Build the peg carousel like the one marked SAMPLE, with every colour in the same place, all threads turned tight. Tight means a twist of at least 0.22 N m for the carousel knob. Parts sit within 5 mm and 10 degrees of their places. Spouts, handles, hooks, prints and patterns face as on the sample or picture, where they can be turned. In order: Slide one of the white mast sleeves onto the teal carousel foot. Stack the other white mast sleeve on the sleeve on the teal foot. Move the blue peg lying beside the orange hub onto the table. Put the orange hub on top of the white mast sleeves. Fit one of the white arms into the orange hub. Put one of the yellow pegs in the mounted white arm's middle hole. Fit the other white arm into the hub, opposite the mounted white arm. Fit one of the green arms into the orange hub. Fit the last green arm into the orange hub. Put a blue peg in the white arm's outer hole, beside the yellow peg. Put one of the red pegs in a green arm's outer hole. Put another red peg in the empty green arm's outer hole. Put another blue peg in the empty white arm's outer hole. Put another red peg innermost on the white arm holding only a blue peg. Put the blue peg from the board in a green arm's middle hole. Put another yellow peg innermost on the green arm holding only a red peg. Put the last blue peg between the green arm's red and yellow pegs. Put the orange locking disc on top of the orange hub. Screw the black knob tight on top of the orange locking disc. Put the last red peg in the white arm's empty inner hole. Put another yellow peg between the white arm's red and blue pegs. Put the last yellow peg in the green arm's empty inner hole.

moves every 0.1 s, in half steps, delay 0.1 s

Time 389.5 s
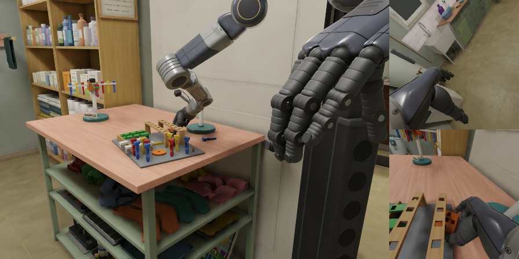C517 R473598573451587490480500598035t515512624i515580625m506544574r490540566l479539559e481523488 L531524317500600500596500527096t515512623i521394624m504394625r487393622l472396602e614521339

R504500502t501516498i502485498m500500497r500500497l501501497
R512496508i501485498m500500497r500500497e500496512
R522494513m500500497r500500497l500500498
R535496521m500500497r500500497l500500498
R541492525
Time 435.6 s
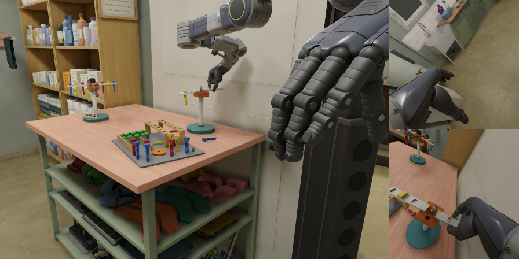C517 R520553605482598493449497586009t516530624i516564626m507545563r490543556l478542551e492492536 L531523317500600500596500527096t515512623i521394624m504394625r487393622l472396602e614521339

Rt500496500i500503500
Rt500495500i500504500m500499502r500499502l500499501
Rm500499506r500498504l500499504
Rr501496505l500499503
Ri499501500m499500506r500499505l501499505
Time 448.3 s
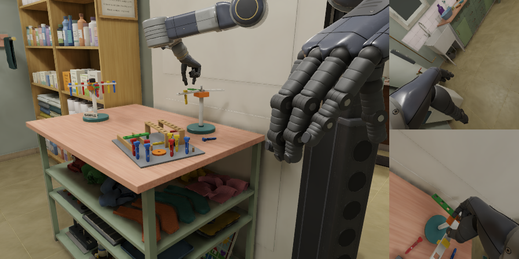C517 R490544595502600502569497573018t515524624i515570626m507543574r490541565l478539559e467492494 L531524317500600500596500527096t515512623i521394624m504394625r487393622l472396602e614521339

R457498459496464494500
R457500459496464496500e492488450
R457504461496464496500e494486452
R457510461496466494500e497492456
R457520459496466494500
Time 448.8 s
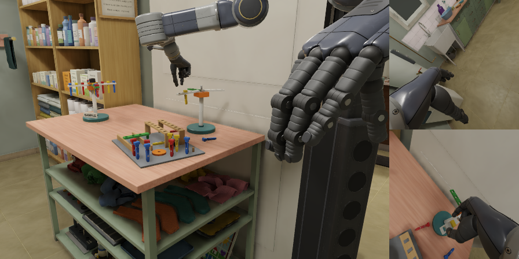C517 R479545585506600500543498590018t515524624i515570626m507543574r490540566l478539559e465490483 L531523317500600500596500527096t515512623i521394624m504394625r487393622l472396602e614521340

R457526459498464494500
R457530459500464494500
R457536459500464494500e507510458
R457544459500464494500e509512460
R457550459500466492500e511518464
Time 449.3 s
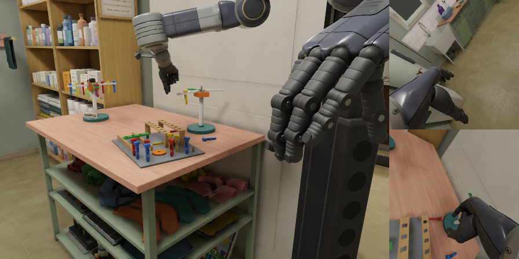C517 R465553573513599502506498600018t515524624i515570626m507543574r490540566l478539559e467493468 L531524317500600500596500527096t515512623i521394624m504394625r487393622l472396602e614521339

R457556459500466492500
R457558459500464494500
R457560461500464494500
R457562461502464494500e513524478
R457562459502464494500
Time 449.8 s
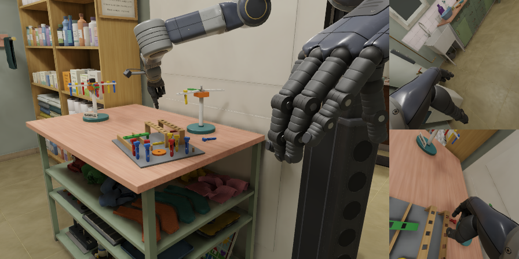C517 R453569562519598507472498596018t515524624i515570626m507543574r490540566l478539559e470500460 L531524317500600500596500527096t515512623i521394624m504394625r487393622l472396602e614521340

R457560459500466494500
R461558461500468494500
R465556467502470496500
R477546479502480498500e510520500
R492534490500492500500
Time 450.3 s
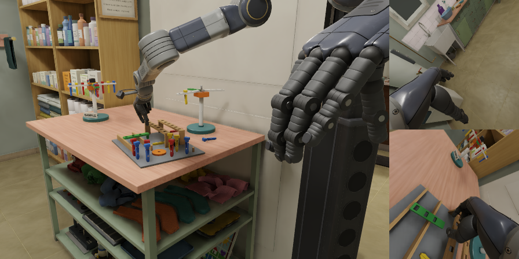C517 R441586552521597515445499583018t515524624i515570626m507543574r490540566l478539559e474507457 L531524317500600500596500527096t515512623i521394624m504394625r487393622l472396602e614521340

R498518498
hold
hold
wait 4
R502500504
hold
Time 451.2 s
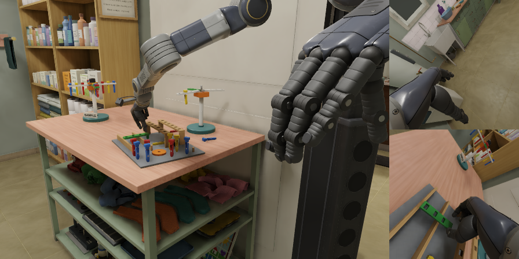C517 R441589551521597515443499582018t515524624i515570626m507543574r490540566l478539559e475508458 L531524317500600500596500527096t515512623i521394624m504394625r487393622l472396602e614521340

hold
R502498500
R502500500500498500500
R502512500
R504524500
R502530500500500498500
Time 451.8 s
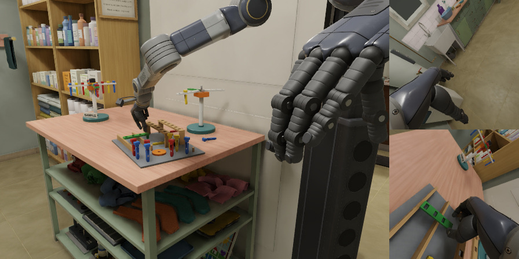C517 R441591551521597515443500582018t515524624i515570626m507543574r490540566l478539559e475510459 L531524317500600500596500527096t515512623i521394624m504394625r487393622l472396602e614521340

R500528500
R502518500
R502504502
hold
hold
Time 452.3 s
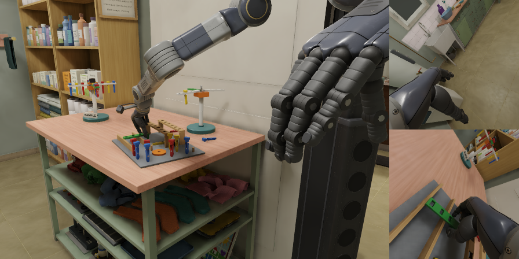C517 R441596551521597515443500582018t515524624i515570626m507543574r490540566l478539559e477513460 L531524317500600500596500527096t515512623i521394624m504394625r487393622l472396602e614521340

Rt500504500i499494499
Rt500505500
Ri500494500
Rt500504500i500496500
Rt500504500i501495500
Rt500500499i500499500
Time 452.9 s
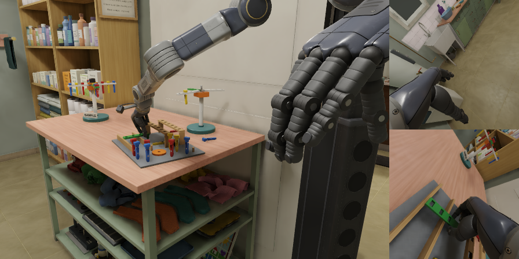C517 R441596551521597515443500582010t515529624i515563626m507543574r490540566l478539559e476513460 L531524317500600500596500527096t515512623i521394624m504394625r487393622l472396602e614521340

Rt501505498i501494498r500500499l501500499
Rt501510497i502489496m500500497r500500497l501500497
R502498500t501514496i502486495
R502484500i502488496m500500497r500500497l501500497
R502466502m500500497r500500497e488474492
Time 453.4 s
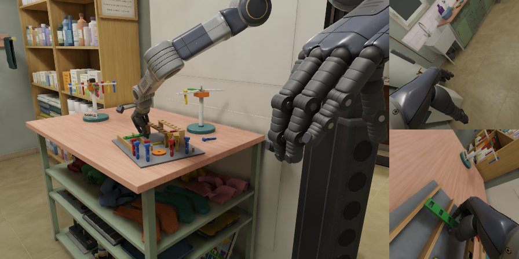C517 R441595551522597515443500582008t515530624i516561625m507544571r490540563l479539557e476512459 L531524317500600500596500527096t515512623i521394624m504394625r487393622l472396602e614521340

R500440502m500500497l500500498
R502420500m500500497r500500497l500500498
R504408500498498500500
R508402504500496500500m500500497r500501497l500501498e483442483
R518402509500490500500e484440489
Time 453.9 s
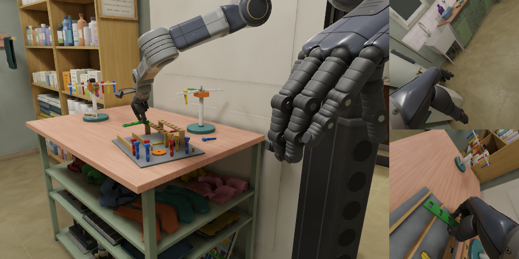C517 R441575551521597515442500581008t515530624i516561625m507544567r490540559l479540554e472499454 L531524317500600500596500527096t515512623i521394624m504394625r487393622l472396602e614521340

R533410517498484500500m500500497r500501498l500501498e486446496
R547424526498474498500
R559440532500466498500
R565452536500464500500t502513496m500501499r500501499l500501499
R565458536500462500500
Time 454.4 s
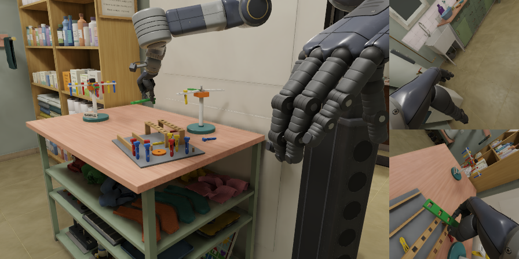C517 R452554557517597519425500567008t515530624i516561625m507544564r490541557l478541551e469492458 L531524317500600500596500527096t515512623i521394624m504394625r487393622l472396602e614521340

R563460534500460500500e486508564
R563462534500462500500t502513497r500502499e484498573
R565464534500462500500e489498586
R565468534500462500500e495502596
R565474534498462500500e501500604
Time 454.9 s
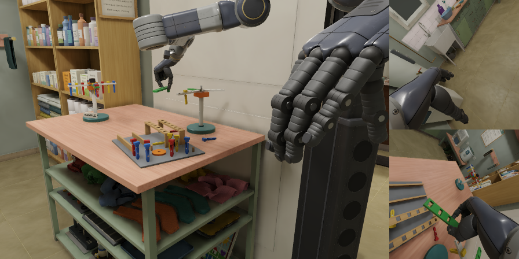C517 R468544565510597524408500539008t516530624i516561625m507545563r490543556l478542551e466493474 L531524317500600500596500527096t515512623i521394624m504394625r487393622l472396602e614521340

R567476534498462500500e507498606
R565478536500462500500e517498605
R565482534500462500500e527500605
R565488534498464500500e535504601
R565490534498464500500e539492597
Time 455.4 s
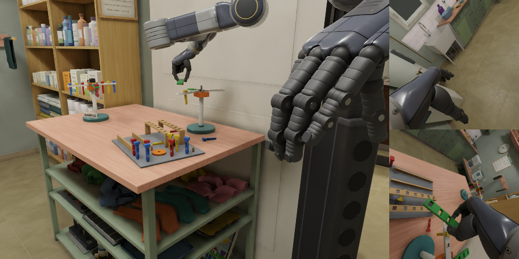C517 R487538576500597526400500501008t516530624i516561625m507545563r490543556l478542551e472493508 L531524317500600500596500527096t515512623i521394624m504394625r487393622l472396602e614521340

R565492532498462500500e541468593
R565492532500462502500e545454589
R565494534500464502500e551460580
R563500534500464500500e556462574
R555522528500470498500e554482560
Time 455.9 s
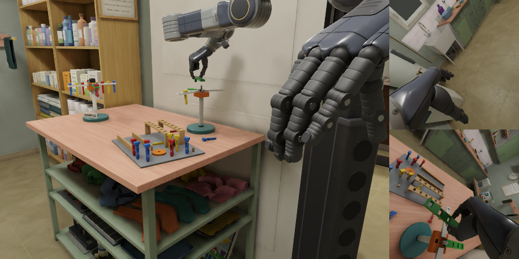C517 R504536585491597524406499466008t516530624i516561625m507545563r490543556l478542551e486484531 L531523317500600500596500527096t515512623i521394624m504394625r487393622l472396602e614521339

R541544521500476500500e543514539
R524548511500486500500e529526521
R508538504e512518508
R500520498e500510498
R500504498
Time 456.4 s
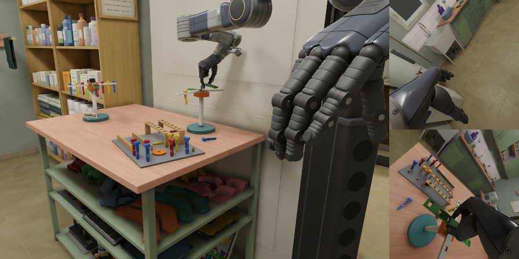C517 R511546589487597522412499452008t516530624i516561625m507545563r490543556l478542551e493487537 L531523318500600500596500527096t515512623i521394624m504394625r487393622l472396602e614521339

hold
hold
R502502498498500498500
R500504498496500496500
R500506498494500496500
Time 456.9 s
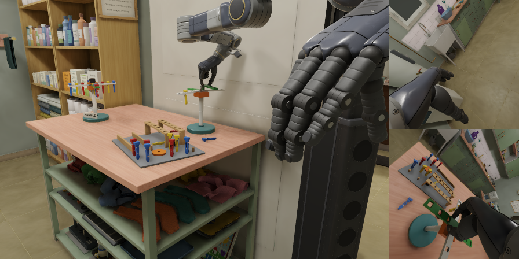C517 R511547588488597522412500452008t516530624i516561625m507545563r490543556l478542551e493487537 L531523317500600500596500527096t515512623i521394624m504394625r487393622l472396602e614521339

R500506498494500496500
R500510498
R502512498
R502514498500500500500
R502514500
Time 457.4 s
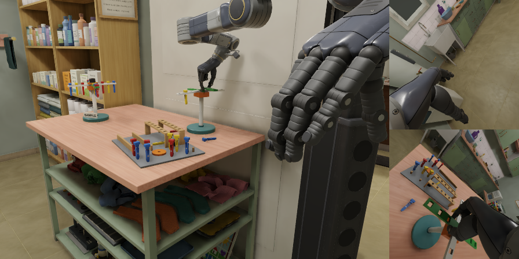C517 R511550588491598518412500452008t516530624i516561625m507545563r490543556l478542551e493489537 L531523317500600500596500527096t515512623i521394624m504394625r487393622l472396602e614521339

R502518500
R502520498
R502514498
hold
hold
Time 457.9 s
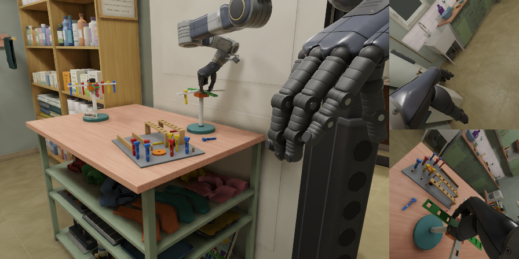C517 R511554588491598518412500452008t516530624i516561625m507545563r490543556l478542551e493492537 L531523317500600500596500527096t515512623i521394624m504394625r487393622l472396602e614521339

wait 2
Rt501507498i501494498
Rt499500500i500499500
Rt500498500i500501500
Rt500497500i500502500
Rt500497500i500504500
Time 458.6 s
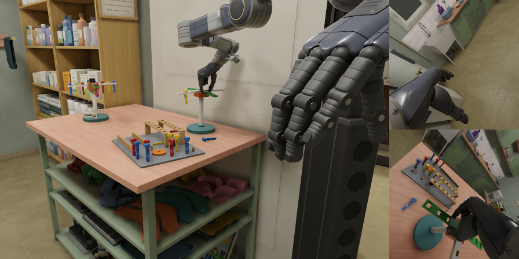C517 R511554588491598518412500452012t515528624i516563625m507545563r490543556l478542551e493492537 L531523317500600500596500527096t515512623i521394624m504394625r487393622l472396602e614521339

Rt500497500
Ri500503500m500499504r500499502l500499501
Ri500503500m500499506r500498506l501498505
R502490498i499502500m499500506r500499504l500499504
R504476496m499500506r500497504l501498504
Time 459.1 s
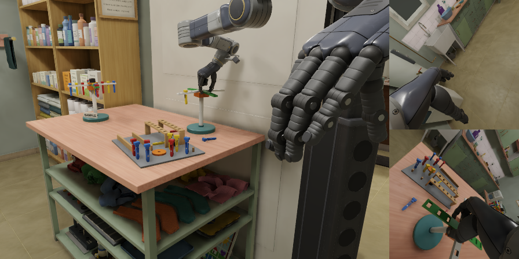C517 R511554588491598518412500452016t515525624i516568625m507544569r490541560l478540554e493491537 L531523317500600500596500527096t515512623i521394624m504394625r487393622l472396602e614521339

R498466486m500500502r500498504l501498503e486482492
R489464470498498500500i500501500m500500502l501499503e473474483
R474474447496498498500m500500502e457464467
R457494423496498496500r500500502l500500501e444454452
R449508408496496496500m500500502l500500501e440454438
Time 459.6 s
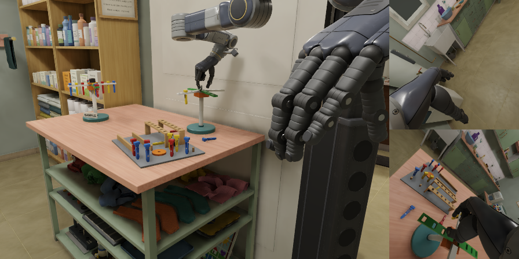C517 R506547577492598516413501451017t515525624i515570625m506543573r490539564l479539558e484483530 L531523317500600500596500527096t515512623i521394624m504394625r487393622l472396602e614521339

R447514404494496496500r500501501e442462428
R447514404494496498500r500501501l500501501e447482422
R447516406494496498500e453494417
R449520408494496496500e459496413
R449522408494496496500e467496413
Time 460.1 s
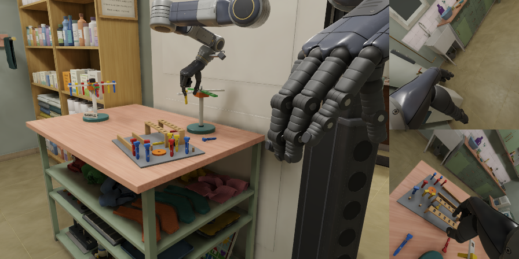C517 R490552550494599511415501448017t515525624i515570625m506543574r491540566l479539559e470478507 L531524317500600500596500527096t515512623i521394624m504394625r487393622l472396602e614521339

R449526408494496498500e473498411
R449530410494496498500e479500409
R451534410494496498500e485508404
R451538412496496498500
R451540414496496498500
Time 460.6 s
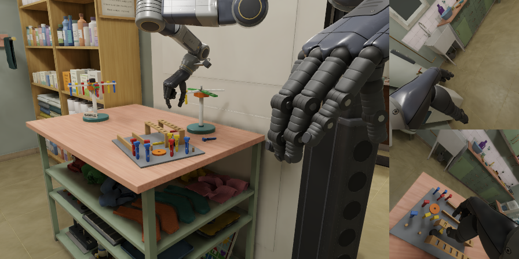C517 R477560527496600507417500445017t515525624i515570625m506543574r491540566l479539559e464478487 L531524317500600500596500527096t515512623i521394624m504394625r487393622l472396602e614521339

R453542413496496498500
R453546415494496496500e511518410
R453548415e523538405
R453546417496496498500e527534411
R455542423496496498500e526520429
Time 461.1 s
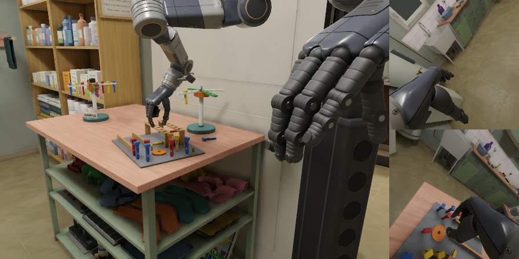C517 R462574501499600502419501442017t515525624i515570625m506543574r491540566l479539559e468485456 L531524317500600500596500527096t515512623i521394624m504394625r487393622l472396602e614521340

R464534437496498500500e522514447
R477524457498498500500e517510465
R487514476
hold
hold
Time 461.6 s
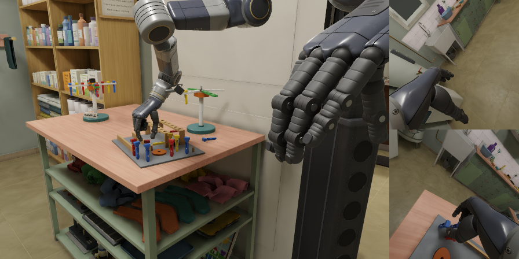C517 R455580490500600500420500440017t515525624i515570625m506543574r491540566l479539559e472487447 L531524317500600500596500527096t515512623i521394624m504394625r487393622l472396602e614521340

R502498502498500500500
R500498502
hold
R502506502
R502520504
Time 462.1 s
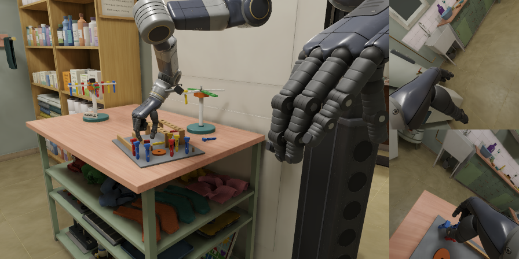C517 R455580490500600500420500440017t515525624i515570625m506543574r491540566l479539559e472487448 L531524317500600500596500527096t515512623i521394624m504394625r487393622l472396602e614521340

R502528504e510538494
R500530502e514542490
R502522502
R502510502500500502500
R502502502
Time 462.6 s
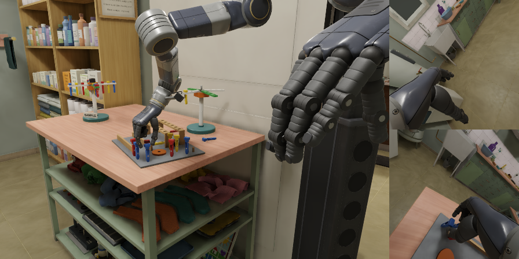C517 R455586490500600500420500440017t515525624i515570625m506543574r491540566l479539559e473494448 L531524317500600500596500527096t515512623i521394624m504394625r487393622l472396602e614521339

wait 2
Rt500504500i500493500
Ri500490500
Rt500504500i500495500
Rt499503500i500496500
Rt499501500
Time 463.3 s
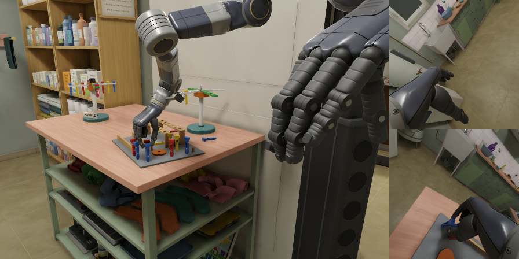C517 R455586490500600500420500440010t515528624i515563625m506543574r491540566l479539559e473494447 L531524317500600500596500527096t515512623i521394624m504394625r487393622l472396602e614521339

Rt500504499i501493498m500500498r500500498l500500498
R502492502t501505499m500500497r500500497
R502476502t501507498i501493498m500500497l501500497
R502454504500502500500m500500497r499500497
R502430508500504500500m500500497r499500497l501501498e496454488
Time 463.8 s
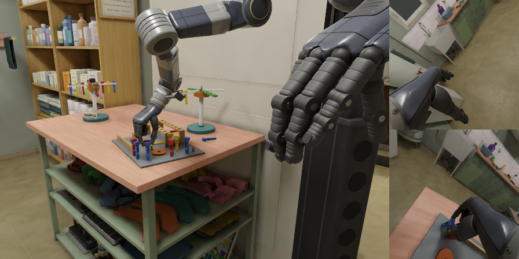C517 R455584491500600500420500440009t515528624i516561625m506544571r491540563l479539557e473493447 L531524317500600500596500527096t515512623i521394624m504394625r487393622l472396602e614521339

R507416522500512500500m500500497r500500497l500500498e492446496
R511414542500520500500e490452504
R516426558500528500500m500500497r500501498l500501498e487462516
R518444567500534500500e483470529
R518456571502538500500e483472535
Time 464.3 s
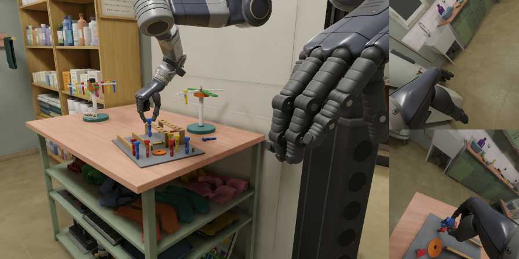C517 R458562500499600501410500456009t515529624i515561625m507544566r490541559l479540554e470480449 L531524317500600500596500527096t515512623i521394624m504394625r487393622l472396602e614521340

R518460569502538500500e485474535
R518460569502536500500e489476534
R518460569502536500500e487476532
R518462569502536500500e489476532
R518462569502536500500
